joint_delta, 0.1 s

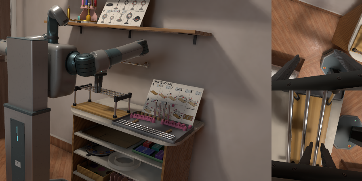R joints 106 18 -107 118 -82 73 10, 472 -16 170, 0 0 -100, -100 5 0, 28. L joints 93 84 -75 123 -80 104 -117, 419 482 260, 0 0 -100, 39 -92 0, 128. Torso joints 665. Base. Camera -956 -1132 602, 85 47 -22, 50 -86 8

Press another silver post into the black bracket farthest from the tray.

R518541511501524519458500 L500500500501500500501500 B500500500
